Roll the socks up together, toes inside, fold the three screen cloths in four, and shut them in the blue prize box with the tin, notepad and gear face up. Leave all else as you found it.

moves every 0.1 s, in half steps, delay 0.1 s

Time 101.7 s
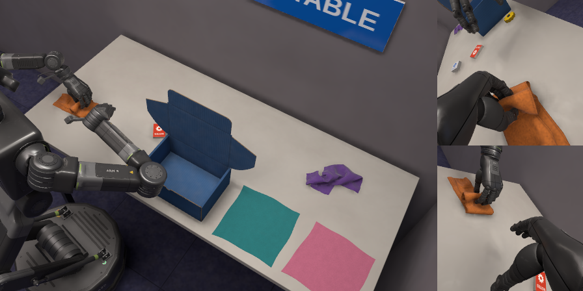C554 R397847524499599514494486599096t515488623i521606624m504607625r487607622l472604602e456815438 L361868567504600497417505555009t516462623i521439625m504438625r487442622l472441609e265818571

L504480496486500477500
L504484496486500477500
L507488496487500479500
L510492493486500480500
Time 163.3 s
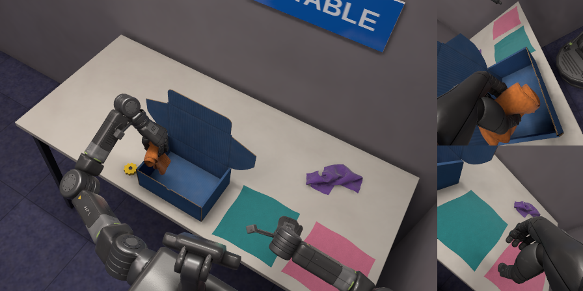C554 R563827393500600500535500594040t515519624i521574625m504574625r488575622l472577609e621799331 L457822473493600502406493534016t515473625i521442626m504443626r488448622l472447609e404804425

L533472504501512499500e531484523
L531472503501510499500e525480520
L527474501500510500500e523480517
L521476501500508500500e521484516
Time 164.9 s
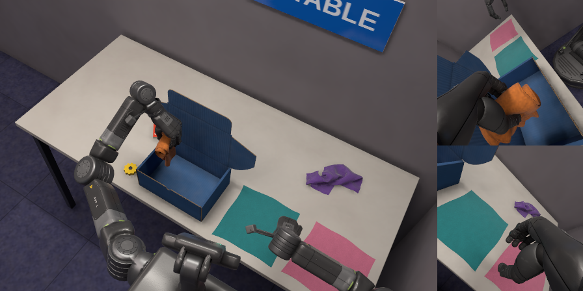C554 R563827393500600500535500594040t515519624i521574625m504574625r488575622l472577609e621798331 L467813475493600503411493546016t516473625i521442626m504443626r488449622l472447609e413798432

hold
L501496496
hold
hold
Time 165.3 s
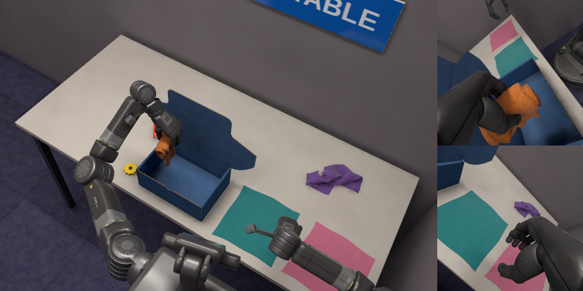C554 R563827393500600500535500594040t515519624i521574625m504574625r488575622l472577609e621798331 L467813474493600503411493546016t516473625i521442626m504443626r488449622l472447609e413798432

hold
hold
L496518513501502501500e497492500
L493538530e501494501
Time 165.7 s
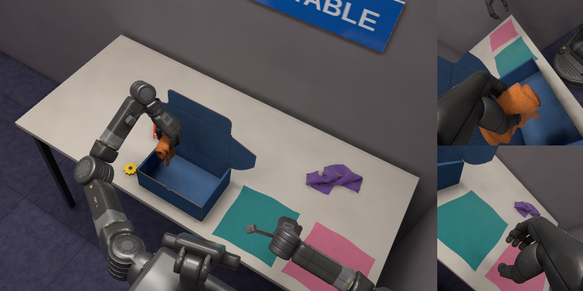C554 R563827393500600500535500594040t515519624i521574625m504574625r488575622l472577609e621798331 L467813475493600503412493546016t516473625i521442626m504443626r488449622l472447609e413797432

L490550535503504503500
L493552533503504503500
L493552527503502506500
L496552521503502506500
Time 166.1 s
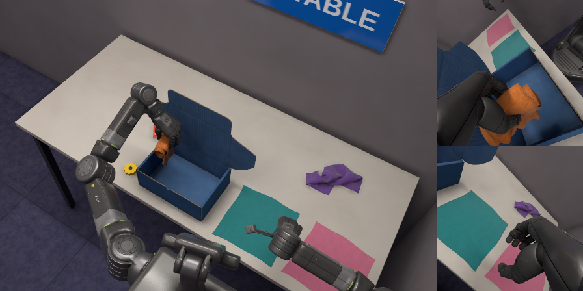C554 R563827393501600500535500594040t515519624i521574625m504574625r488575622l472577609e621798331 L465824482492600504413491548016t516473625i521442626m504443626r488449622l472447609e415799433

L497552514504504504500
L497552508
L496558504503502503500
L497558500
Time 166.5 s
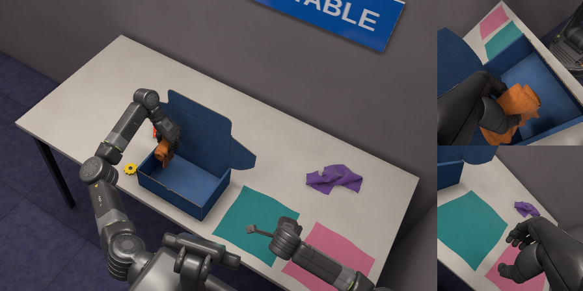C554 R563827393500600500535500594040t515519624i521574625m504574625r488575622l472577609e621798331 L464835486489599506414487549016t516473625i521442626m504443626r488449622l472447609e416803432

L499562499
L499560499
L500556497
L501550496
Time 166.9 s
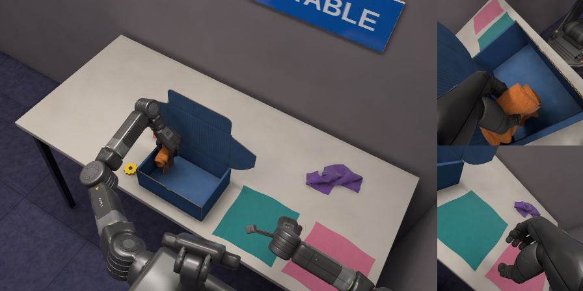C554 R563827393500600500535500594040t515519624i521574625m504574625r488575622l472577609e621798331 L464848486488599507414486549016t516473625i521442626m504443626r488449622l472447609e416807431

L504544496499500499500e499512493
L508536494
L513532490500500497500
L517530486500500497500
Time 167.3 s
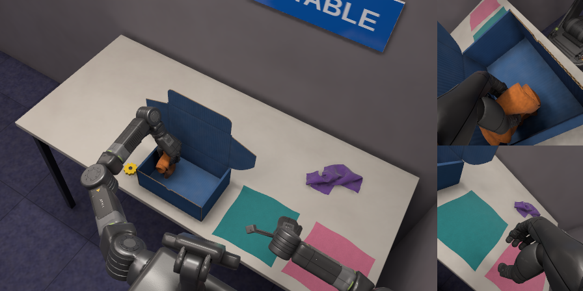C554 R563827393501600500535500594040t515519624i521574625m504574625r488575622l472577609e621798331 L465858485489599506414487549016t516473625i521442626m504443626r488449622l472447609e416810430

L517526486499500496500
L518524487
L516524490499500496500
L513524490497500494500
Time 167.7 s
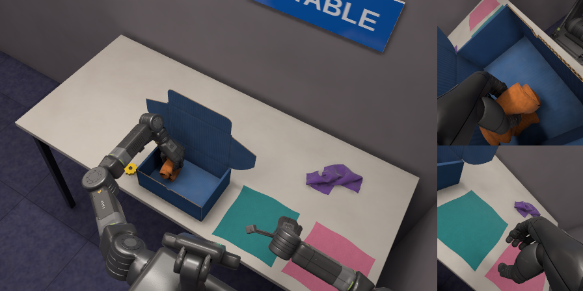C554 R563827393500600500535500594040t515519624i521574625m504574625r488575622l472577609e621798331 L469864483491599505414490550016t516473625i521442626m504443626r488449622l472447609e416813430

L510520490496500493500
L508518492497500494500
L506512494499500496500
hold
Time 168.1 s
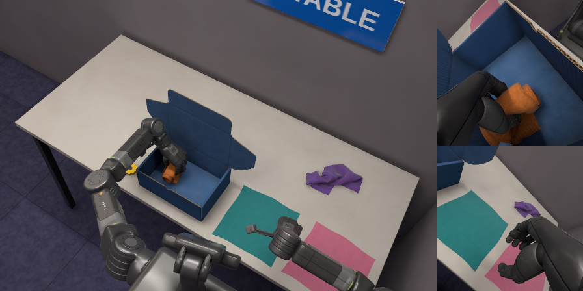C554 R563827393500600500535500594040t515519624i521574625m504574625r488575622l472577609e621798331 L471869482496600503413495550016t516473625i521442626m504443626r488449622l472447609e417816429

hold
hold
L493502501503500506500
L487504504506500511500
L486506506507500513500
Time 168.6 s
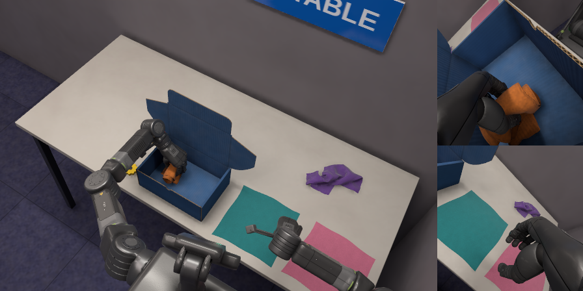C554 R563827393500600500535500594040t515519624i521574625m504574625r488575622l472577609e621798331 L470870482494600504413493550016t516473625i521442626m504443626r488449622l472447609e417815429

L489504506507500513500
L490500504507500513500i500500499m500498500r500497500l499496500
L494496503506500508500i500498500m500496500r500492500l499492500
L493496501504500507500t499501500i500491500m500490500r500487500l500485500
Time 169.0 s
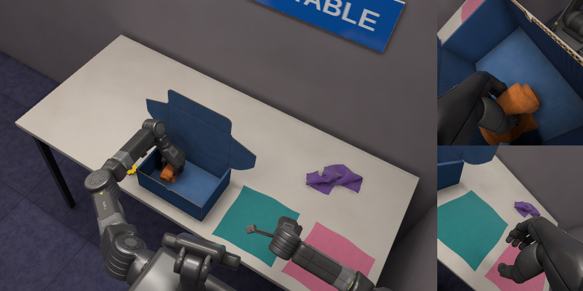C554 R563827393500600500535500594040t515519624i521574625m504574625r488575622l472577609e621798331 L467870484485599508415483549017t516473625i521441626m504442626r488447622l472445609e417815429

L493496501504500507500t499497500i500496500m500495500r500492499l499491500
L494494500504500507500t499502499i500492499m500493499r500491499l501492500
L497492500504500507500t500499499i500497499m500499499r500496500l501497500
L497490500504500507500t500506499i500492499m500494499r500492500l501493500
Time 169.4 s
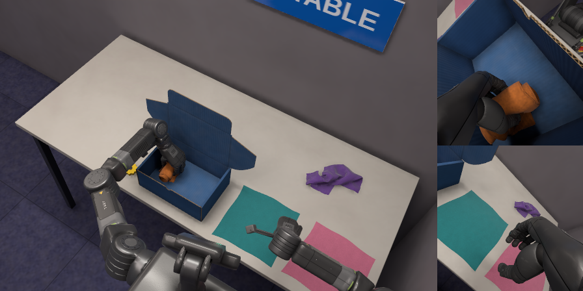C554 R563827393500600500535500594040t515519624i521574625m504574625r488575622l472577609e621798331 L466870485481598511415478548025t515473624i521433625m504433625r488434621l472432609e417814429

L497490500504500507500t500503500i500497500m500498500r500497500l500497500
L497490500504500507500t500508500i500494500m500493500r500493500l500492500
L497492500504500507500t500504501i500498501m500496501r500496500l500496500
L499492499504500507500t500507500i500494500m500492500r500492500l500492500
